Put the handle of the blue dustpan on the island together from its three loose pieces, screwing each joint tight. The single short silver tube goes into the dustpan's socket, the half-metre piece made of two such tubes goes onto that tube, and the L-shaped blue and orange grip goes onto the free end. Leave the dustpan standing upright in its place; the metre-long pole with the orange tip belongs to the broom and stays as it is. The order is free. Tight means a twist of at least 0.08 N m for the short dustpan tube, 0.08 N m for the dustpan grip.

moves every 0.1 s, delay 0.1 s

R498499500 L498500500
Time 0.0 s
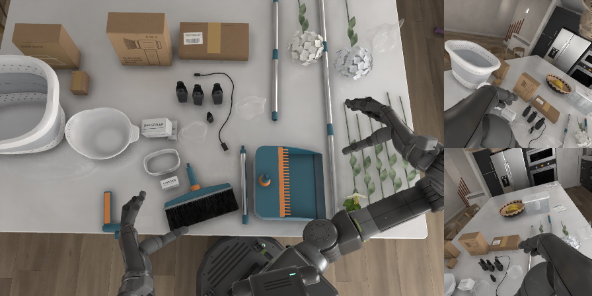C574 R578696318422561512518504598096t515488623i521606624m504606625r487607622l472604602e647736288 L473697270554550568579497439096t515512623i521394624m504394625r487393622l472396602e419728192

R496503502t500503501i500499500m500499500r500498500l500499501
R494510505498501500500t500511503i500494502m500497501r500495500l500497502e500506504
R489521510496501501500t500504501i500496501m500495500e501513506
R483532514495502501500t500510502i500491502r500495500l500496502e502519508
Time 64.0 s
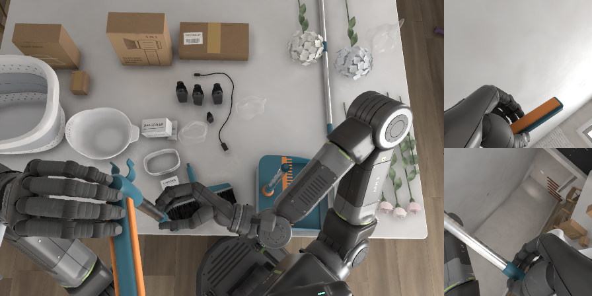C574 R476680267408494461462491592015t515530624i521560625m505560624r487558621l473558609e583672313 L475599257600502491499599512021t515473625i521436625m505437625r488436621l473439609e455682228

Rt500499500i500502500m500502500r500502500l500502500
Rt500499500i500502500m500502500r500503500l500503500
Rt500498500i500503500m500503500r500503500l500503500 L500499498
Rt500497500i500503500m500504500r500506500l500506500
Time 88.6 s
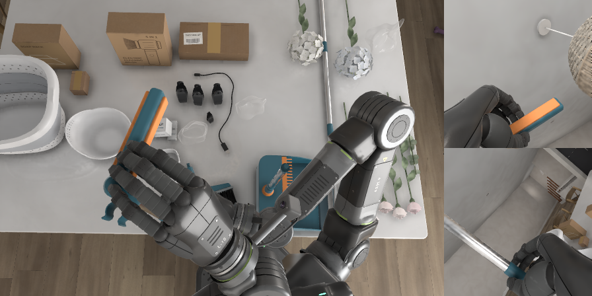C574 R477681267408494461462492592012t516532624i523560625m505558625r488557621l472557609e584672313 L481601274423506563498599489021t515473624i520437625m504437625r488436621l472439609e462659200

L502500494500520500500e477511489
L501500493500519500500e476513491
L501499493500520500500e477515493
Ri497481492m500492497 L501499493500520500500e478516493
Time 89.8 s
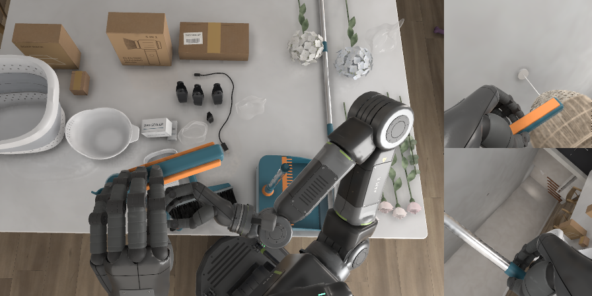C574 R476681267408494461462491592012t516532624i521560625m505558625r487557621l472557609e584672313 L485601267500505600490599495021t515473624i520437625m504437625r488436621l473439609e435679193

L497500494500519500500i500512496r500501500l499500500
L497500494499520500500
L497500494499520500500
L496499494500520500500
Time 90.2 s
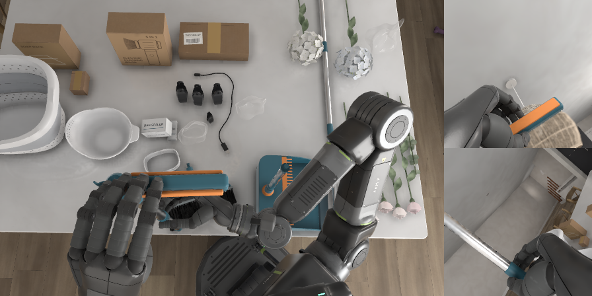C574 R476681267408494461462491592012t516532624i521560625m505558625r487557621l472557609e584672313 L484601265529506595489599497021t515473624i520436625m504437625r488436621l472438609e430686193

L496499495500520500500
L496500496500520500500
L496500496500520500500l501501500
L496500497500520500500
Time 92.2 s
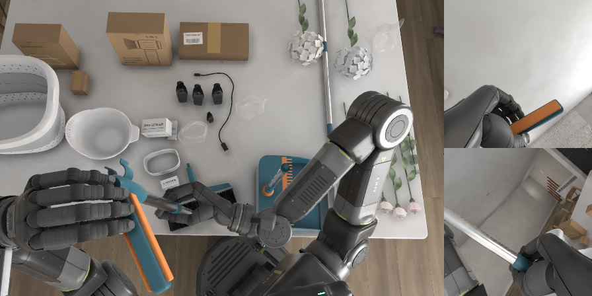C574 R476681267408494461462492592000t515548620i521553625m505551623r488554620l473554608e584672313 L477602258599505512494599508022t514474625i521438625m504438625r488436621l472439609e448692231

Ri500481491m500493497
hold
hold
R502499498i497482492 L502498497t503479494l499501500
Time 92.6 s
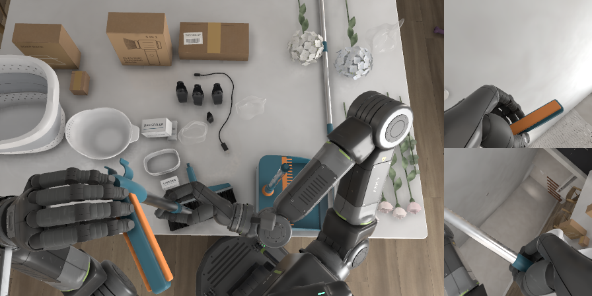C574 R476681267408494461462492592000t515548620i523553625m504550623r488554620l473554608e584672313 L477602258599505512494599508022t514474625i521437625m504438625r488436621l472439609e448692231

hold
hold
Ri498481491m501494497 L501499498
hold
Rt503518491i498483492m500495497 Lt503479494l500502500
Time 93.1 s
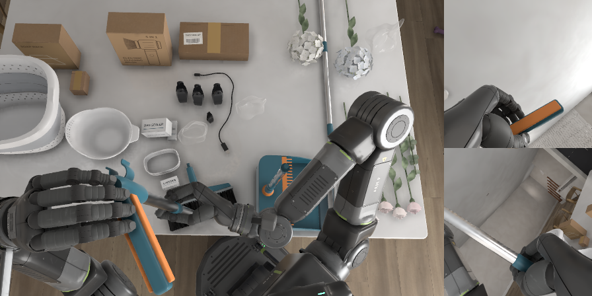C574 R477681267408494461462492592000t515548620i521553625m504550623r488554620l473554608e584672313 L478601257599505512494599508022t514474625i521438625m504438625r488436621l472439609e448692231

Rt501508497i498493498m500498499
Rt499500500i497502500m499500500
Rt499498500i495505501m500502500r500501500l500501500
Rt500497500i498503500m500502500r500503500l500503500
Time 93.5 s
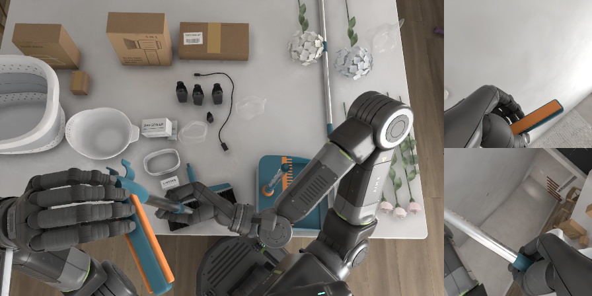C574 R477681267408494461462492592000t515549620i523553625m504550624r488554620l473554608e584672313 L478601257599505512494599508022t515474625i521438625m504438625r488436621l472439609e448692231

Rt500496500i499502500m500503500r500504500l500503500
R501499499t500493501i500504500m500505500r500505500l500506500
Rt499481504i500510500m500514502r500511501l500509501 Lt504478493l501502499
Rt500475504i500511500m500513501r500511502l499510501
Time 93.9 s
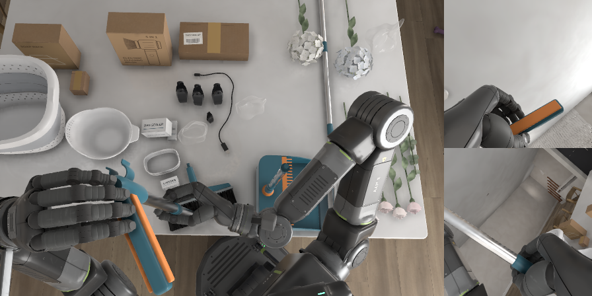C574 R477681267408494461462491592000t515545620i521558625m504553623r488558620l473558608e584672313 L478601257599505512494599508022t515474625i521438625m504438625r488436621l472439609e448692231

Rt500478503i500509500m500512501r500509502l500510501
Rl500507500
Rt500499501
Rt500502500i500502500m500503500r500502500l500503500
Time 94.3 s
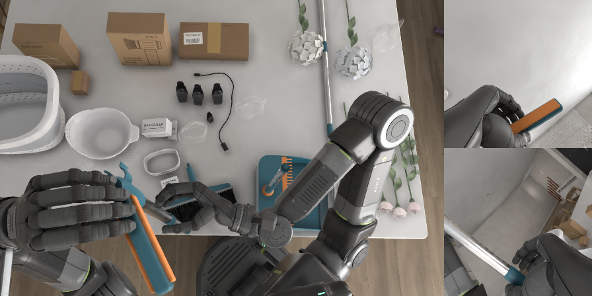C574 R477681267408494461462491592034t515519624i521569625m504568625r488569622l473570609e584672313 L478601257599505512494599508021t516473625i521437625m504438625r488436621l473440609e448692231

R501492499t501500500i500504500m500505500r500504500l500505500e502502502 L501499498500498500500t501480494r500502500
R501484499500499500500t501500500i500502500m500503500r500502500l500503500e506501500 L502499498499495500500
R500472498500498500500t500498500i500503500m500503500r500503500l500503500 L504499498499491501500
R500461498499498501500t500498500i500502500m500502500r500503500l500502500 L505499497499488502500e487504490
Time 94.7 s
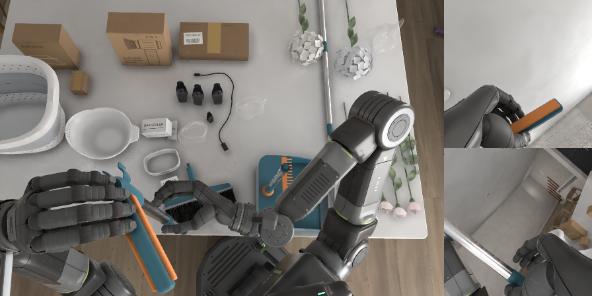C574 R477676267408494461461492592038t515519624i521572625m504573625r488572622l473575609e587672312 L478601258598506517493600507021t516473625i521437625m504438625r488437622l473440609e446694230

R501456498499498501500i500503500l500502500 L506498497499485502500e485506486
R501454498499498501500m500502500r500502500l500502500 L506498497499483501500e484506485
R501453499500498501500 L506498498499484501500e485504484
R501453499499498501500t500499500i500501500r500501500 L505499499499485501500
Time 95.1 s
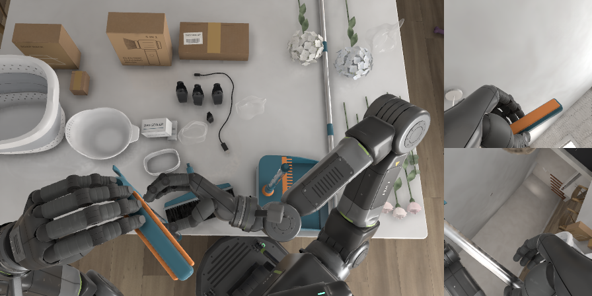C574 R476660267409492458459493591042t515518624i521575626m504575625r488575622l473577609e591670310 L480601258593508536490599504021t516473625i521437625m504438625r488437622l473440609e441695225

R500454499499498501500l500501500 L505499499499488501500
R500456499499498501500t500502500i500499500m500499500r500499500l500499500e501492491 L503499499499492501500
R501464500t500505500i500497500e499495494
R501476500t501511499i499494499m500498500 L501499500500499500500
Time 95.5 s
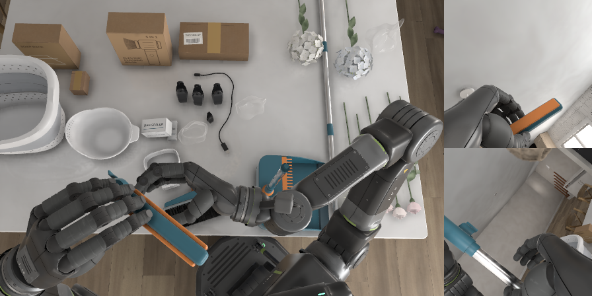C574 R476641266411491455456493590043t515517624i521576626m504575625r488576622l473578609e593666305 L481601259585510551488599500021t516473625i521437625m504438625r488437622l473440609e436696220

R500488500t500501500i499500500m500499500
R500495500t500498500i500502500 Lt500480494r500503499l501500500
Rt499495500
Rt500497500
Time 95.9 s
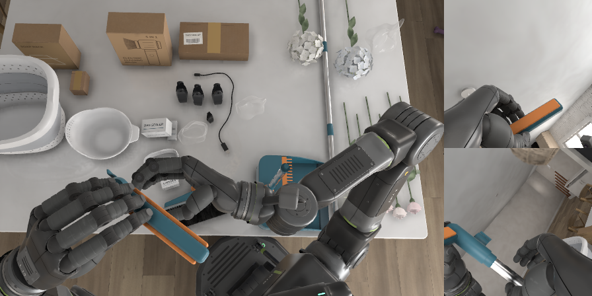C574 R476634267411490455456493589037t515521624i521573625m504574625r488575622l473577609e593665303 L481601259585510552488599500021t516473625i521437625m504438625r488437622l473440609e436696219

Rt500499500
hold
Rt500501500i500498500m500499500r500498500l500499500
R501500495t500505500l500498500
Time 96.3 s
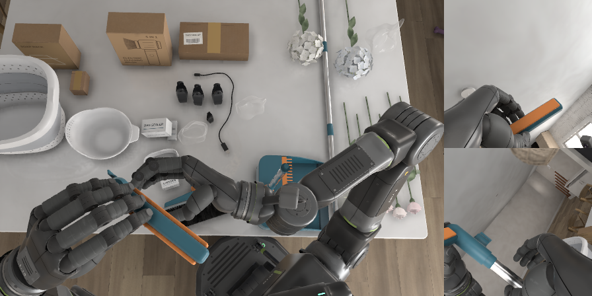C574 R476634267411490455456493589040t515519624i521575625m504574625r488575622l473577609e593665303 L481601259585510552488599500021t516473625i521437625m504438625r487437621l473440609e436696219

R502500491t500501500i500499500l500499500
R502499492t500504500i500496500m500496500r500496500l500496500 Lt499480494l499500500
Rt501507499i500496499m500498500l500496500
R501499498t500500501i500499500m500500501r500499500l500499500
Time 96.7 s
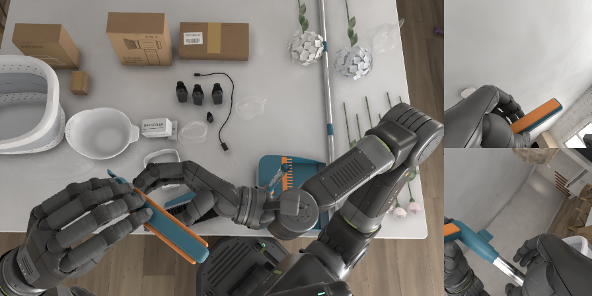C574 R477634264411490455456493589036t515522624i521572625m504572625r488572622l473575609e593664302 L481601259585510552488599500021t516473625i521437625m504438625r487437621l473440609e436696219

Rt500502500i500499500m500499500r500499500l500498500
Rt501513497i500492499m500495499
Rt500503500i500497500m500496500r500497500l500497500
Rt499502500i500497500m500496500r500495500l500495500
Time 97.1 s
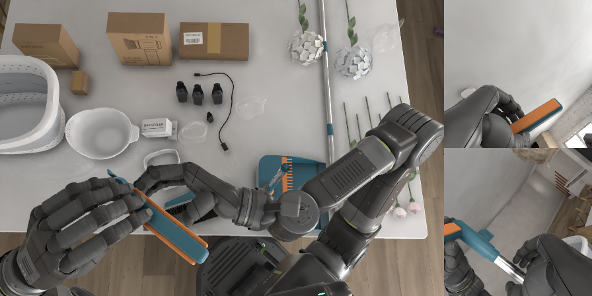C574 R477634264411490455456493589026t516527624i521568625m504569625r488570622l473572609e593664302 L481601259585510552488599500021t516473625i521437625m504438625r487437621l472439609e436696219

Rt499494502i500503501m500496501r500495500
Rm500495500r500495500l500495500
Rt500497500m500495500r500495500l500495500
Rm500495500r500495500l500495500
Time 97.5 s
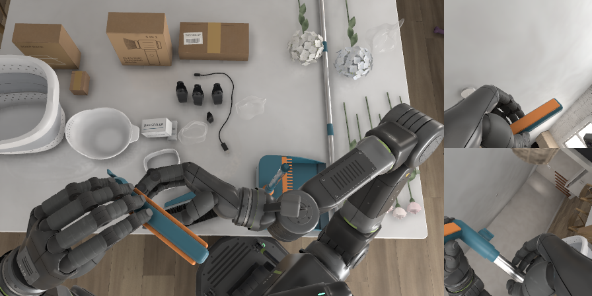C574 R477634264411490455456493589024t515527625i521567625m504564625r488564622l473567609e593664302 L481601259585510552488599500021t516473625i521437625m504438625r487437621l472439609e436696219

Rm500495500r500494500l500495500
Rm500495500r500494500l500495500
Rt501511498i500494499m500498499r500499500l500499500
Rt502524493i499487497m500495497
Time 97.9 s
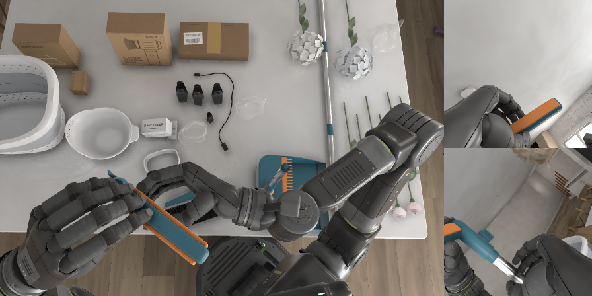C574 R477634264411490455456493590022t515526624i521568626m504559626r488557622l473560609e593664302 L481601259585510552488599500021t516473625i521436625m504438625r487438621l472440609e436696219

Rt504534486i499482494m501493495
Rt503529488m501489494r500496498
Rt503529488i500484494m501486494r501492497l500497500
Rt503528488
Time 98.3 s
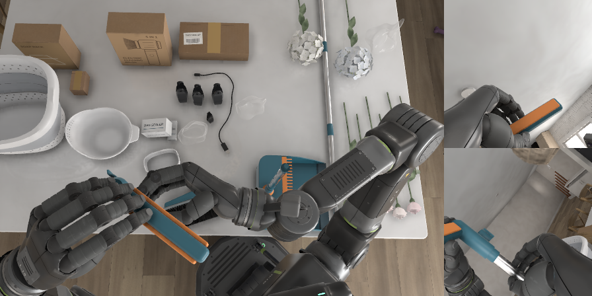C574 R477634264411490455456493589013t515533623i520562624m504560625r488559622l473561609e593664302 L481601259585510552488599500021t516473625i521437625m504438625r487437621l472440609e436696219

hold
Rt503530487i499486495
hold
Lt498478493i500512496r501503499
L500499499500503500500t500471489i500516494m500505498r501504498
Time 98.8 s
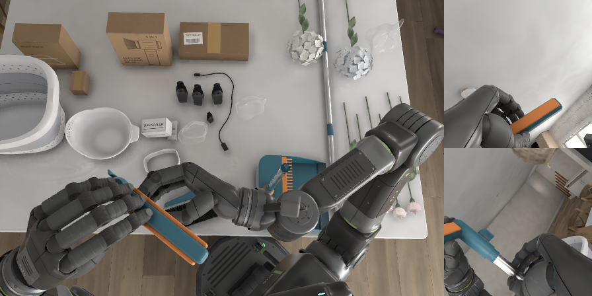C574 R477634264411490455456493589013t516532624i521561624m505559625r488557621l473558609e593664302 L481601259585510552488599500021t516473624i521436625m504438625r487437621l472440609e436696219

L499499498501506500500t500470489i500517494l500501500
L497499498501510500500t500469488i499518494m500507498
L496499499500513500500r500503499
L497499499500513500500
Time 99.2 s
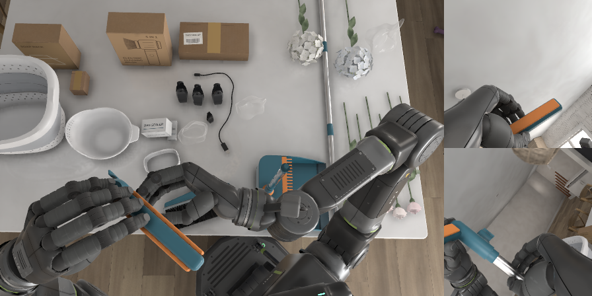C574 R477634264411490455456493590013t516532624i521561624m505558625r488557621l473558609e593664302 L480601258590510542489599502021t516473624i521437625m504438625r488438621l472440609e438695222

L498500499501511500500
Rt502531486m500489495r500496498 L499499498501506500500
L500499498500502500500
hold
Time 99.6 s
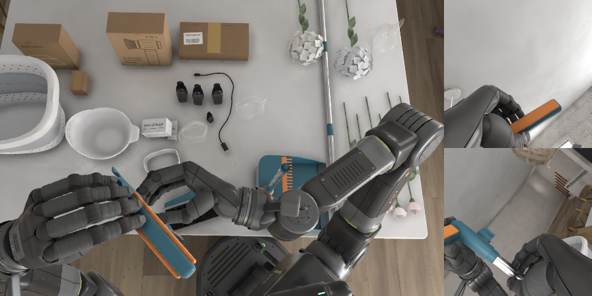C574 R477634264411490456456493590013t516531624i521560624m504558625r488556621l473558609e593664302 L480601258595509531489599504021t516473624i521437626m504438625r488438621l472440609e442694226

hold
hold
hold
L499499499500504500500
L498499499500507500500
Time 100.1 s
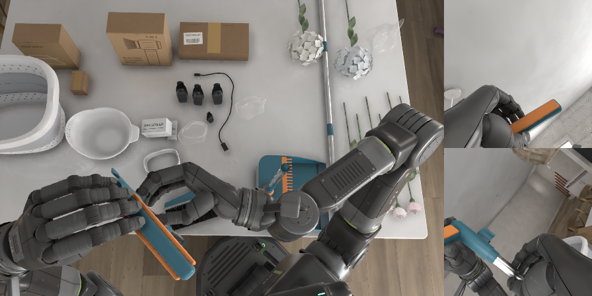C574 R477634264411490456456493590013t515531624i521560624m504558625r488556621l473558609e593664302 L480601258595509531490599504021t516473624i521437625m504438625r488438621l472440609e442694226

L499499499500507500500
L499499499500506500500
L499499498500505500500
hold
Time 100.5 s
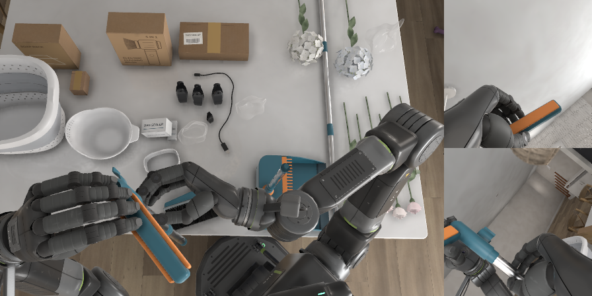C574 R477634264411490456456493590013t515531624i521560624m504558625r488556621l473558609e593664302 L479601258597508522491599504021t516473624i521437625m504438625r488438621l472440609e444693228

hold
hold
Lt499484495i500509497m500503499r500501500
Lt499500500i500501500m500501500r500501500
Lt500501500i500499500m500499500r500499500l500499500
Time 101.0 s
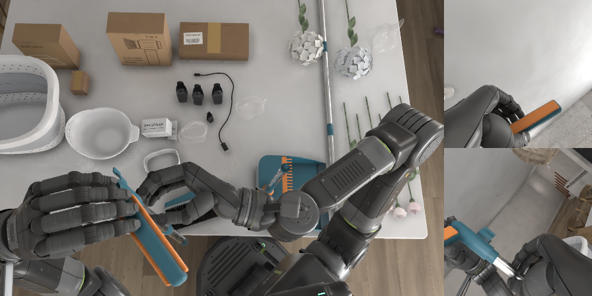C574 R477634264411490456456493590013t515531624i521560624m504558625r488556621l473558609e593664302 L479601257598508520491600504021t516473625i521437625m504438625r488438621l472440609e445693228

Rt502532486i500488496r500497499 Lt500501500i500498500m500498500r500498500l500498500
Lt500501500i500497500m500497500r500497500l500497500
Lt500502500i500497500m500497500r500496500l500496500
Lt500506499i500493500m500491500r500491500l500490500
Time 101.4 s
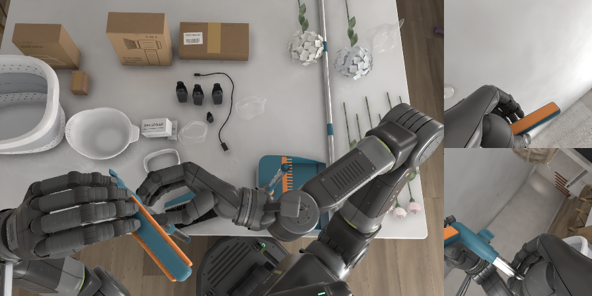C574 R477634264411490455456493590013t515531624i521560624m504558625r487556621l473558609e593664302 L479601257598508520491599504026t516476625i521434626m504436625r488437621l472438609e445693228

Lt500508500i500490500m500488500r500489501l500488501
Lt500505500r500491501l500487500
hold
Lm500499500r500498500
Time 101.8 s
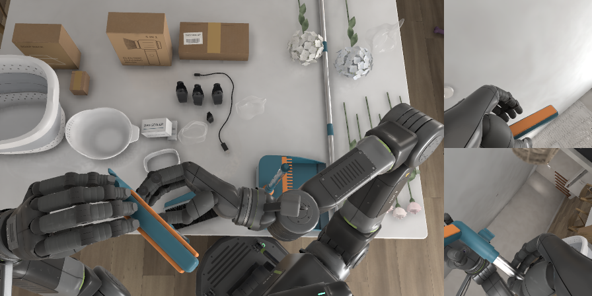C574 R477634264411490455456493589013t516532624i521561625m504558625r487557621l473558609e593664302 L479601257598508520491599505043t515483625i521425626m504425626r488426622l472426610e445693228

hold
hold
hold
hold
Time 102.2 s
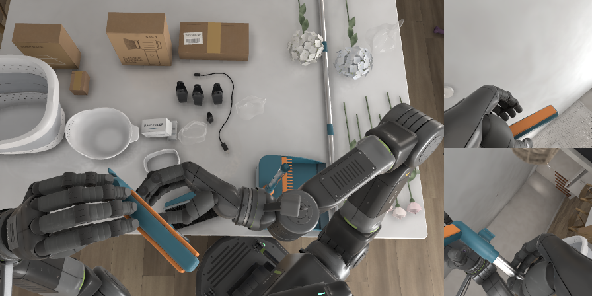C574 R477634264411490455456493589013t516532624i521561625m504558625r487557621l473558609e593664302 L479601257598508520491599504045t515483625i521423626m504424626r488424622l472422609e445693228

hold
hold
Rt501529487i499488495m500490496 L495499498r500499500l500499500
Rt500526489i499490496m500491496r501497499 L489499496t500501500i500499500m500498500r500498500l500498500
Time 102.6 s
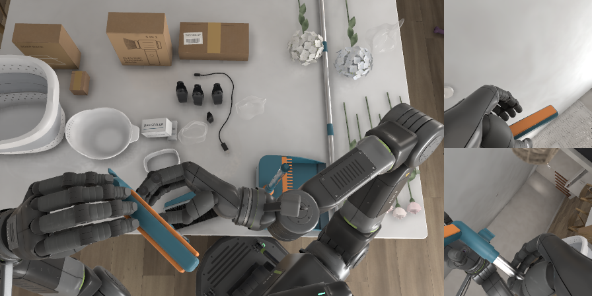C574 R477634264411490455456493589013t516532624i521561625m504558625r487557621l473558609e593664302 L479601257598508520491599504045t515483625i521423626m504424626r488424622l472422609e445693228

Rt500524491i499491497 L478498493
R500498499500499500500t500521492i500491497m501492496 L470499492500499500500t500502500i500498500r500498500l500498500
R503492500t499520493m501492497r500497499 L468505492500499501500
R507484503500498500500t499519493i500492497 L471514493499499502500t499500500i500501500m500501500r500501500l500501500
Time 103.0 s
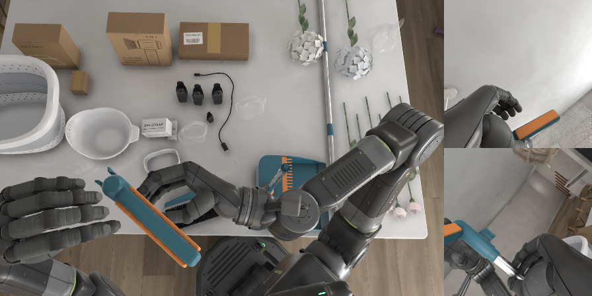C574 R477634264411490455455493589013t515532624i521562625m503559625r488557621l473558609e593664302 L470601256598508520491599504047t515484625i521422626m504422626r488422622l472420609e444690225

R514471507500496501500 L480527497498498503500t500499500i500501500r500501500l500501500
R520461511500494500500t499518494i500493498e508506506 L490539500497498505500t500497500i500503500m500503500r500503500l500503500e478537500
R525454514501493500500e505507508 L497548503496497506500t500494499i500503499m500502499r500502500l500502500e477546500
R526452516501492500500e500507509 L501551505496497506500t500498500i500503500m500502500r500502500l500503500e480548499
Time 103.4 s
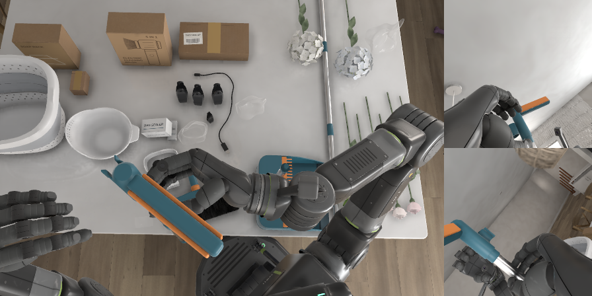C574 R482623267414490450451493587013t515532624i521562624m504559626r487557622l473558609e596666303 L461612254597513523486599502046t515484625i521423626m504423626r488422622l472420609e438697223

R528452516501491501500e496506508 L506551508496497506500t500496500i500503500r500502500
R530453516501491501500e492505508 L510549509496498506500t500492499i500505500m500503500r500503500l500502500
R532456517501490501500 L517545514496497506500t500499500i500501500m500501500
R534459518501489501500 L522542519496497507500t500494499i500504499m500503499r500502500l500502500
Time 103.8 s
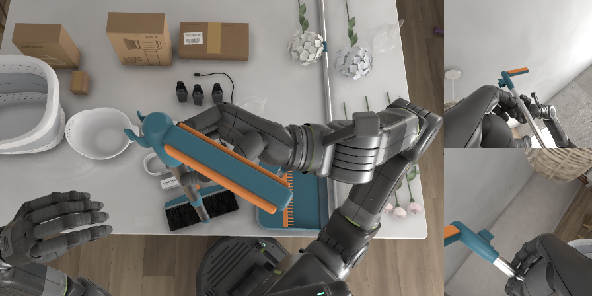C574 R494603274421490440440492580013t515531624i521561624m504559626r487557622l473558609e595668307 L463635258594522526478597495037t515478624i521427625m504425625r488425622l472423609e431718223

R537462520501489501500 L527541522496497507500t500503500i500499500m500502500
R540466522501488501500 L529540523496497506500t500501500i500501500m500503500r500502500l500502500
R542473524501487501500 L529538523496497506500t500499500i500501500m500500501l500502500
R544480524501486501500e488498499 L528538524497497506500t500500501m500502500r500502500l500502500e504522503
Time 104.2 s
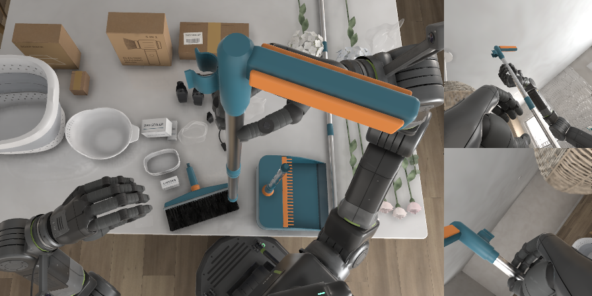C574 R510587283432490427428491568013t515531624i521561624m504559626r487557622l473558609e590668307 L473653268590532529470595487033t515477624i521429625m504428625r488428622l472425609e431731225

R545491525501486501500e496500501 L527538523497497506500t500497500m500501500l500502500e504521502
R544500525501486501500e502503502 L527539523496497506500t500492498i500504499m500504499r500502500l500502500e504520501
R543508523501487502500e507508507 L528538523496497506500t500498500i501500500m500501500e500514496
R537513520501488501500 L529539523496497506500t500494499i500502500m500502500r500502500l500502500e499511496
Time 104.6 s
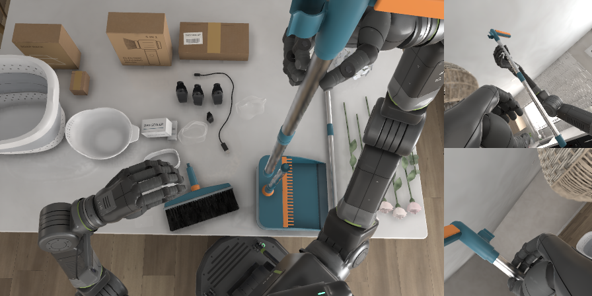C574 R530583293449491415415489552013t515531624i521561625m504559626r487557622l473558609e588667308 L485671278586542531463591481028t515473624i521431625m504430625r488430622l472428609e433741226

R526512513500491501500t500518494i499494498m501493497 L527539523496497506500t500504501i500498501m500499500e503513500
R514508505500495500500 L527538522497497505500t500496500i500502500m500502500r500502500l500502500e504511502
R505504500 L527539522497497505500t500502501i500501500e504510502
R501500497501499500500i500494498 L526539522496497506500t500499500m500501500r500502500l500502500
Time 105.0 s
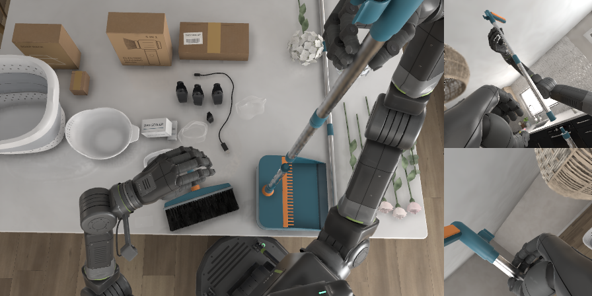C574 R542588301461490409409488540013t515531624i520561624m504559626r487557622l473558609e591672312 L497688290580551531456586474025t515472624i521432625m504431625r488432622l472430609e434746225

L527538522496497506500t500493498i500505499m500503499l500502500
L528538523497496506500t500501500i500500501m501500500r500502500l500502500
L526535521497496505500t500497499i500501500m500501500
L521529517497497504500t500504502i500500501m500501501l500501500
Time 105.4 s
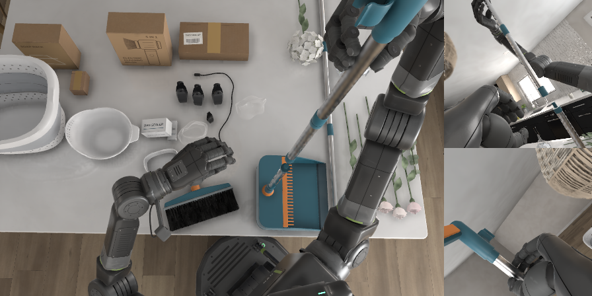C574 R543588300462491408409487539014t515531624i521561624m504559626r487557622l473558609e591672312 L509706300574559532450580467018t515467623i521435625m504434625r488434622l472432609e437750228

L514520511498498503500t500499500i500502499m499500500
L508511506499499502500t501493498i500505499m500502499
L503505502t500501500i500501500m500501500
Li500499501
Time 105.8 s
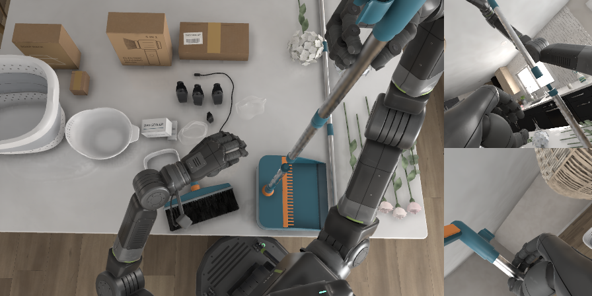C574 R543589301462491408409487539014t515531624i521561624m504559626r487557622l473558609e591672312 L516716306570564532448577463017t515467623i521437625m504434625r488435622l472433609e440752230

L500499498
hold
hold
hold
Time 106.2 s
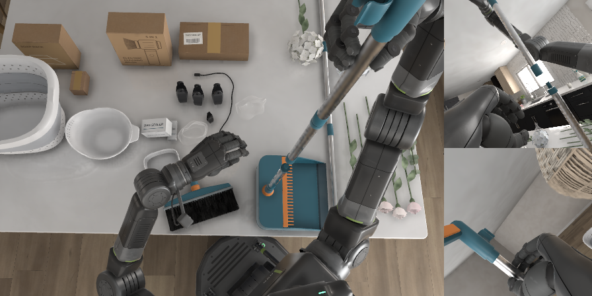C574 R543588300462491408409487539014t515531624i521561624m504559626r487557622l473558609e591672312 L516716307570564532447576463020t515470624i521436626m504435625r488435622l472433609e440753231

R499499497
hold
hold
R500498497
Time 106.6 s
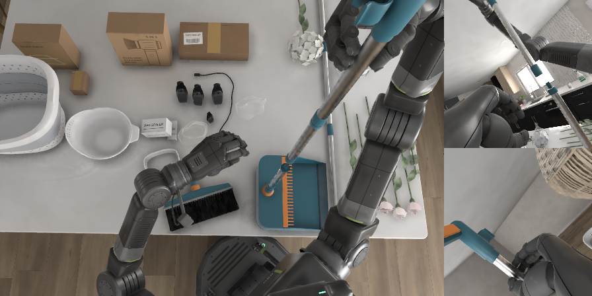C574 R543589300462491408409487539014t515531624i521561624m504559626r487557622l473558609e591672312 L516716307570564532447576463020t515470624i521436626m504435625r488435622l472433609e440753231

hold
hold
hold
R500500497
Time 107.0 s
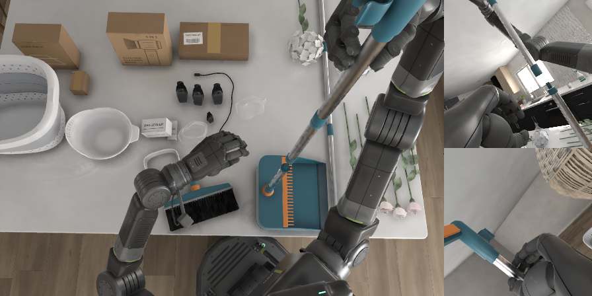C574 R543588300462491408409487539014t515531624i521561624m504559626r487557622l473558609e591672311 L516716307570564532447576463020t515470624i521436626m504435625r488435622l472433609e440753231

R500501497
R500503498499500500500
R500505498
R501507498
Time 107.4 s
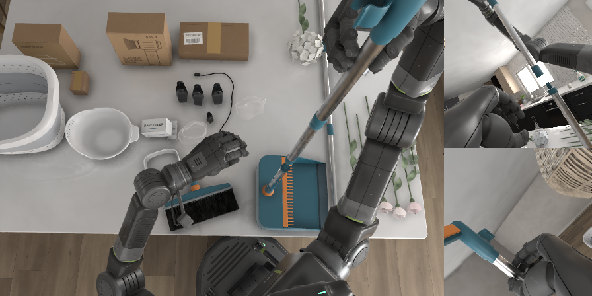C574 R543590300462490408409488539014t515531624i521561624m504559626r487557622l473558609e592673313 L516716306570564532447576463020t515470624i521436626m504435625r488435622l472433609e440753231

R501507498499500500500
R501506498
R501505497500500501500
R500503497
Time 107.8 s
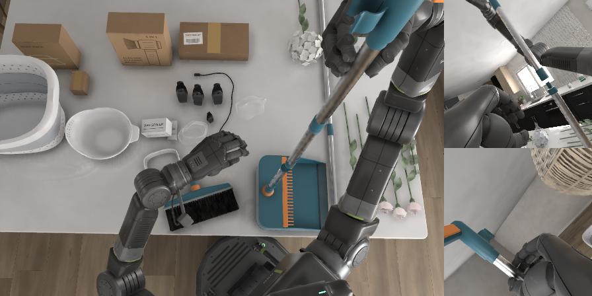C574 R543593301462489408409488540014t515531624i521561624m504559626r487557622l473558609e594678316 L516716307570564532447576463020t515470624i521436626m504435625r488435622l472433609e440753231

R500502498500500500500
hold
hold
R499499497
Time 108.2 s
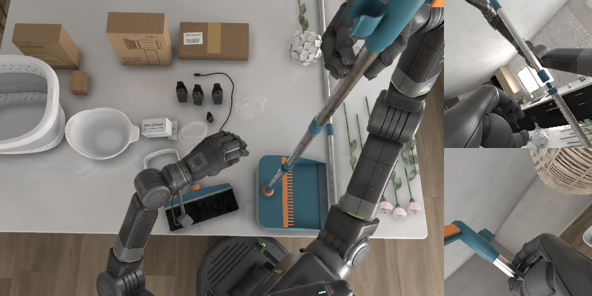C574 R543594301462489408409487540014t515531624i521561624m504559626r487557622l473558609e596679317 L516716307570564532447576463020t515470624i521436626m504435625r488435622l472433609e440753231

hold
hold
hold
hold
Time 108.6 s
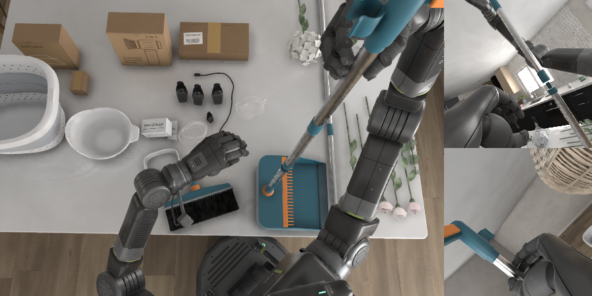C574 R543594301462489408409487540014t515531624i521561624m504559626r487557622l473558609e596679317 L516716307570564532447576463020t515470624i521436626m504435625r488435622l472433609e440753231

hold
hold
Rm500492496
hold
